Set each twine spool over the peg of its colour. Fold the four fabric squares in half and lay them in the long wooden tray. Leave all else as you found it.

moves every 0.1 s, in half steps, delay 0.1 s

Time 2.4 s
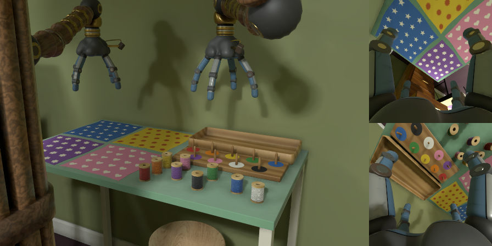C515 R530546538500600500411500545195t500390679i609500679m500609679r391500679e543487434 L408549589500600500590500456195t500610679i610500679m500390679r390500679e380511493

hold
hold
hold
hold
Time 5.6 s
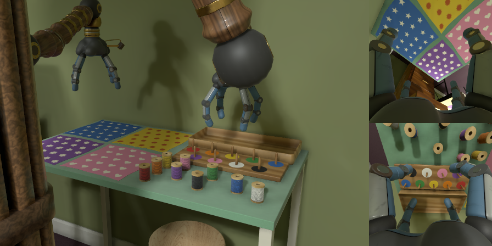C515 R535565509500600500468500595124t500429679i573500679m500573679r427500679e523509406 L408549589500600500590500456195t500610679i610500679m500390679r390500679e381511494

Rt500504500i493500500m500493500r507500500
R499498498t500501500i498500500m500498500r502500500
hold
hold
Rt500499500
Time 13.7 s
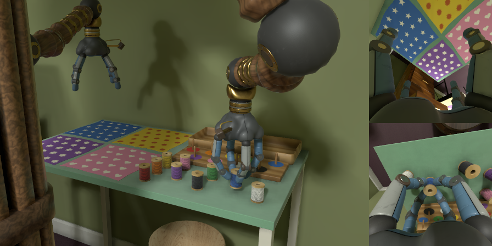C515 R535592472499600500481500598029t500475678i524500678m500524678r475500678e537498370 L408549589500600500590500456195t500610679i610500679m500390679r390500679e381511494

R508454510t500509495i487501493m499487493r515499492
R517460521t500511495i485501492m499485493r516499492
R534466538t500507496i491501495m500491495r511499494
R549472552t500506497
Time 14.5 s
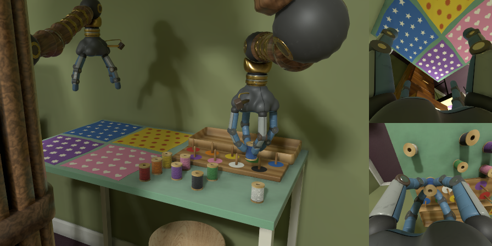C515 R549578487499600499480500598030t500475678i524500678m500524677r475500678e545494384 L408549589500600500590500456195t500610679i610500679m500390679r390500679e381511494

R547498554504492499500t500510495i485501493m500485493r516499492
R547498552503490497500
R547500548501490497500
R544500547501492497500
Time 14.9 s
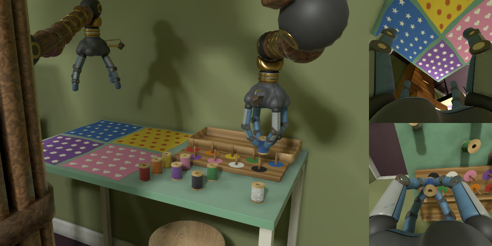C515 R560578499499600500474500596029t500475678i523500678m500524678r476500678e550490397 L408549589500600500590500456195t500610679i610500679m500390679r390500679e381511494

R539502543
R535504540502496499500
R531510535502498499500e509482550
R526514528e504484543
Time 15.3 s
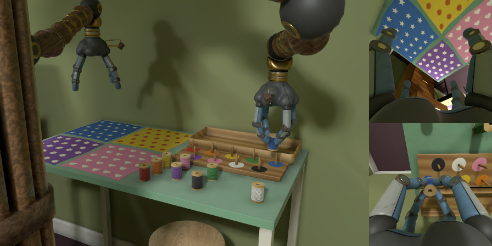C515 R569579509499600500469500595029t500475678i523500678m500524678r476500678e553486409 L408549589500600500590500456195t500610679i610500679m500390679r390500679e381511493

R515506516
hold
Rt500509495i488501494m500488494r514499493
R497498497t500507497i491501496m500491496r511499495
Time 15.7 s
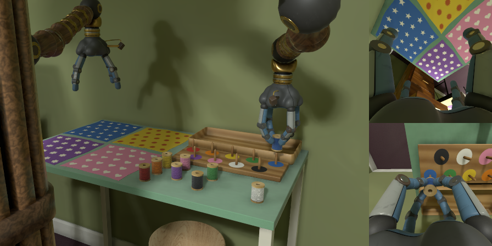C515 R573581514500600500469500595029t500475678i523500678m500524678r475500678e554484414 L408549589500600500590500456195t500610679i610500679m500390679r390500679e381511493

hold
hold
R497500499
R499504498501498497500
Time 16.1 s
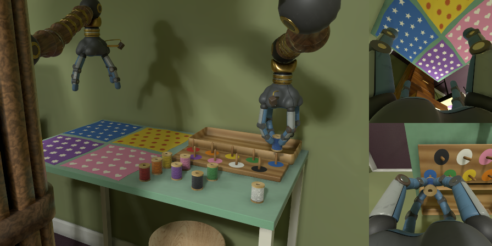C515 R573581514500600500469500595029t500475678i523500678m500524678r475500678e554484414 L408549589500600500590500456195t500610679i610500679m500390679r390500679e381511493

R499508498
R497508499
R497508499
R497508499
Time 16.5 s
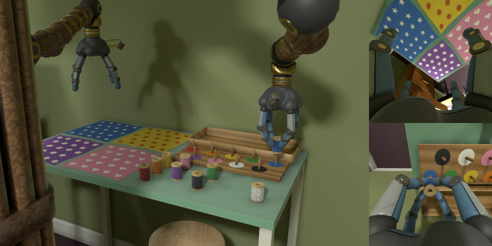C515 R573583514501600501469500595029t500475678i523500678m500524678r475500678e553484414 L408549589500600500590500456195t500610679i610500679m500390679r390500679e381511493

R497508499
R497508499
R497508499
R499508498
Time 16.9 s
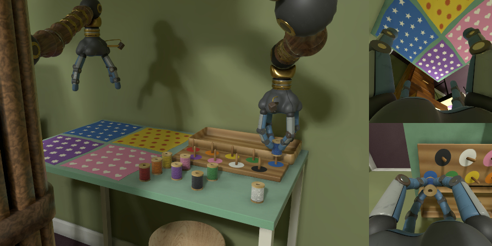C515 R573585514501600501469500595029t500475678i523500678m500524678r475500678e553485415 L408549589500600500590500456195t500610679i610500679m500390679r390500679e381511493

R499510498
R497510499
R497508499500500500500
R497508499
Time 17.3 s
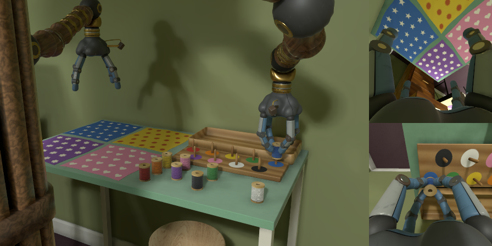C515 R573588514501600501469500595029t500475678i523500678m500525678r475500678e552486415 L408549589500600500590500456195t500610679i610500679m500390679r390500679e381511493

R497508497
R497508497
R497508499
R497508499
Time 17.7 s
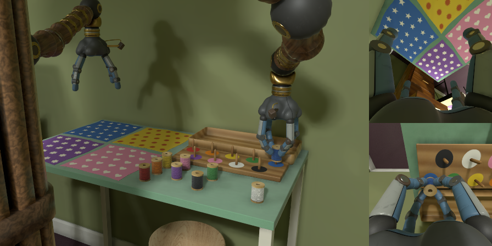C515 R573590514501600500469500595029t500475678i523500678m500525678r475500678e551486416 L408549589500600500590500456195t500610679i610500679m500390679r390500679e381511493

R497508499
R499508498
R499508498
R497506499
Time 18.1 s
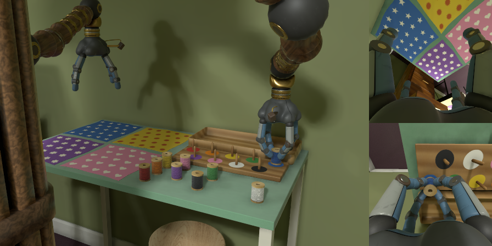C515 R573593514501600500469500595029t500475678i523500678m500525678r475500678e550487417 L408549589500600500590500456195t500610679i610500679m500390679r390500679e381511493

hold
Rt500508496i490501495m500490495r512499494
Rt500509495i488501494m500488494r514499493
Rt500510494i486500493m500486493r516499492
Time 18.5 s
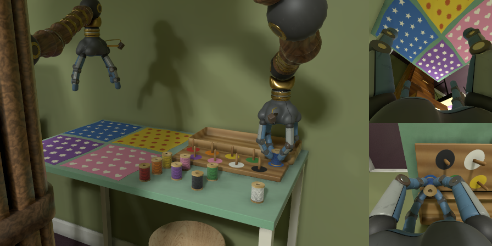C515 R573594514501600500469500595029t500476678i523500678m500525678r475500678e550487417 L408549589500600500590500456195t500610679i610500679m500390679r390500679e381511493

Rt500505498i493500497m500493497r508499497
Rt500500501i500500501m501500500r500499500
Rt500499500i501500500m500501500r499500500
Rt500498500i502500500m500502500r498500500
Rt500498499i502500499m500502499r498500499
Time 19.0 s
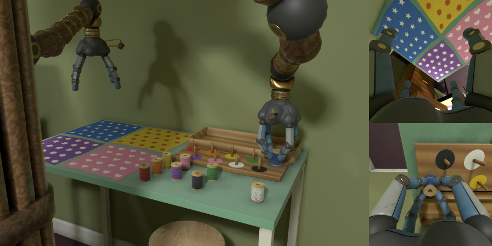C515 R573594514501600500469500595032t500474678i524500679m500526678r474500679e550487417 L408549589500600500590500456195t500610679i610500679m500390679r390500679e381511493

Rt500497500i503500500m500503500r498500500
Rt500495500i507500500m500505500r495500500
Rt500495501m500505501
hold
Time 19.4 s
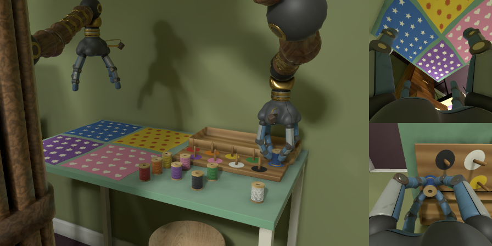C515 R573594514501600500469500595038t500471678i527500678m500529678r471500679e550487417 L408549589500600500590500456195t500610679i610500679m500390679r390500679e381511493

Ri503500501
Rr499500500
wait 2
R497480499
R497462497
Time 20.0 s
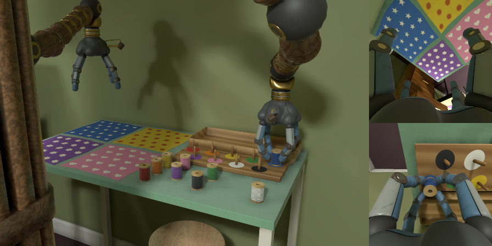C515 R573594514501600500469500595045t500468679i533500679m500532679r468500679e550487417 L408549589500600500590500456195t500610679i610500679m500390679r390500679e381511493

R497460497e516486496
R492466497t500498500i501500500m500502500r498500500
R477470492
R464476486t500497500i503500500m500503500r497500500
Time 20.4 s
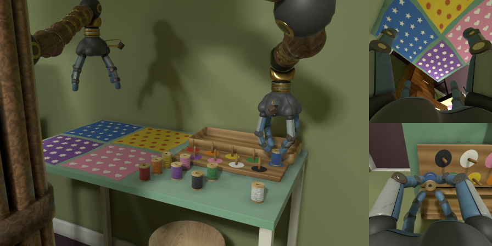C515 R573586513501600501469500595045t500467679i533500679m500532679r467500679e552485414 L408549589500600500590500456195t500610679i610500679m500390679r390500679e381511493

R450482481i502500500
R439486477t500499500r499500500
R437492476
R441496476
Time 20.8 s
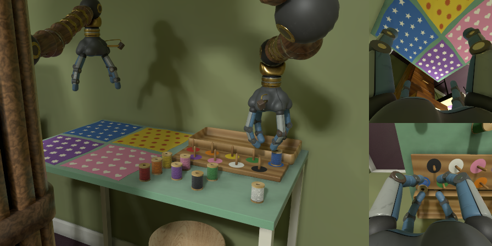C515 R563582510501600501469499595051t500464679i535500679m500535679r465500679e551488407 L408549589500600500590500456195t500610679i610500679m500390679r390500679e381511493

R442498478e490512485
R441500476
R439500477499500503500
R439500477
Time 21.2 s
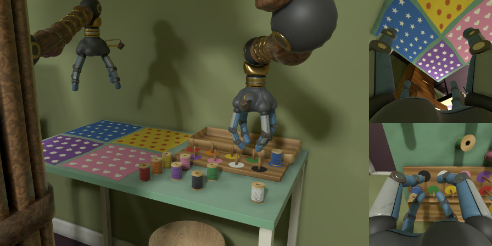C515 R550582505501600501469500595051t500465679i535500679m500535679r465500679e548492401 L408549589500600500590500456195t500610679i610500679m500390679r390500679e381511494

R438500475498500501500
R441502476
R444502477
R446504478
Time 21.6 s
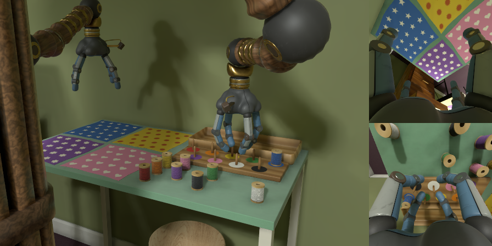C515 R537583499500600500469500595051t500465679i535500679m500535679r465500679e543496396 L408549589500600500590500456195t500610679i610500679m500390679r390500679e381511494

R444510479
R444516479
R451522481
R461528483
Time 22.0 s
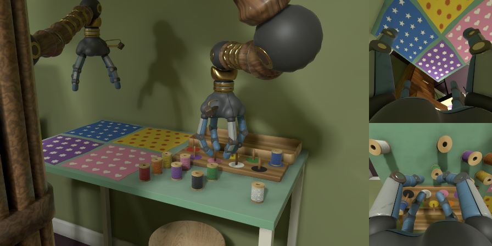C515 R525585495500600500469500595051t500465679i535500679m500535679r465500679e539499392 L408549589500600500590500456195t500610679i610500679m500390679r390500679e381511494

R475532491
R490534496
R497536497
R497534497
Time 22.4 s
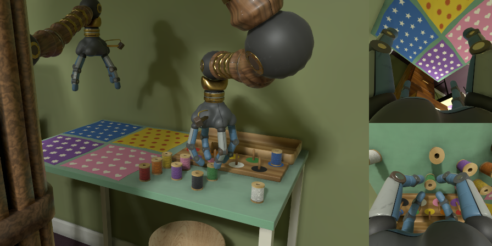C515 R519592493500600500469500595051t500465679i535500679m500535679r465500679e536502392 L408549589500600500590500456195t500610679i610500679m500390679r390500679e381511494

R497522499
hold
hold
hold
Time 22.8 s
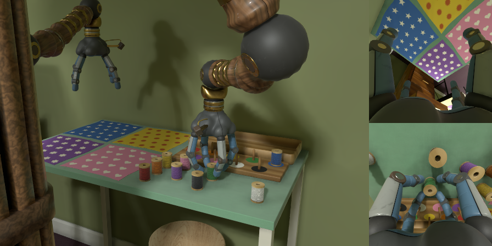C515 R519597493500600500469500595051t500465679i535500679m500535679r465500679e534503392 L408549589500600500590500456195t500610679i610500679m500390679r390500679e381511494

Rt500502500i497500500m500498500r502500500
R499498498t500508500i491500500m500492500r508500500
Rt500512500i488500500m500489500r512500500
Rt500512500i487500500m500488500r512500500
Rt500505500i494500500m500493500r505500500
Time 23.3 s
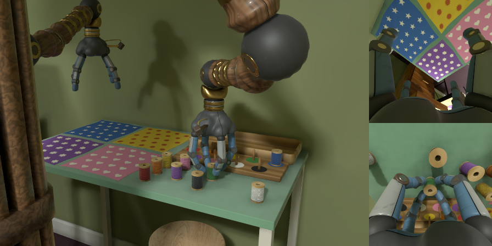C515 R519597493500600500469500595034t500474679i527500679m500528679r472500679e534503392 L408549589500600500590500456195t500610679i610500679m500390679r390500679e381511494

Ri498500499m500499500
Rt500505497i491500495m500493496r508500495
Rt500510495i485500492m501487493r515500492
Rt500513493i480500489m501482490r520500489
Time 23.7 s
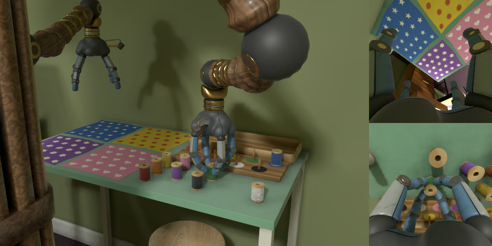C515 R519597493500600500469500595029t500476679i524500679m500525679r475500679e534503392 L408549589500600500590500456195t500610679i610500679m500390679r390500679e381511494

Rt500512494i481500490r518500491
hold
hold
R499476498
R499454498
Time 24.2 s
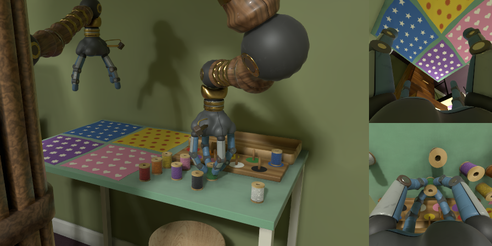C515 R519597493500600500469500595028t500477678i524500679m500524678r475500679e534503392 L408549589500600500590500456195t500610679i610500679m500390679r390500679e381511494

R500444500
R503446503
R513452510
R522458517
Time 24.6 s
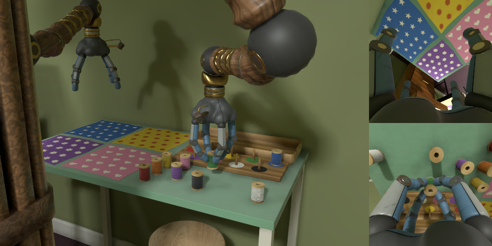C515 R520586493500600500469500595028t500477678i524500679m500524678r475500679e537501391 L408549589500600500590500456195t500610679i610500679m500390679r390500679e381511494

R538464530
R554470543
R560480547
R559490545e526476548
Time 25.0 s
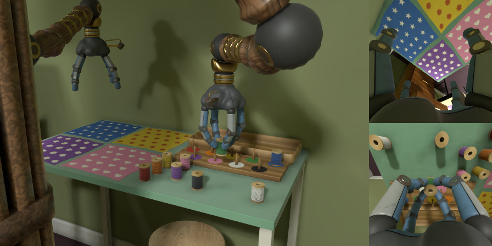C515 R528578500500600500469500595028t500477678i524500679m500524678r475500679e541498397 L408549589500600500590500456195t500610679i610500679m500390679r390500679e381511494

R556496542
R556498542
R553500541
R550500540
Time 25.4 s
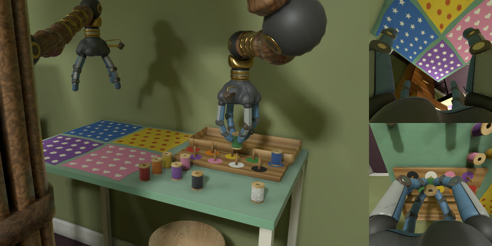C515 R541578510500600499469501595028t500477678i524500679m500524678r475500679e546493407 L408549589500600500590500456195t500610679i610500679m500390679r390500679e381511493

R546502535502500499500
R540504531
R537510528
R530514522
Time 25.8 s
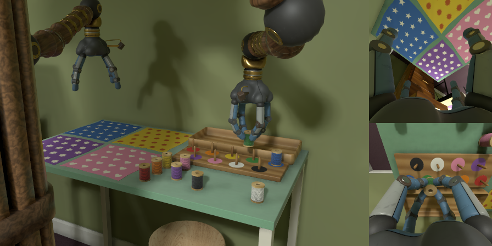C515 R552579519499600499469500595028t500477678i524500679m500524678r475500679e548489416 L408549589500600500590500456195t500610679i610500679m500390679r390500679e381511493

R515508511
R503500501i482501491r518499491
R497498499
hold
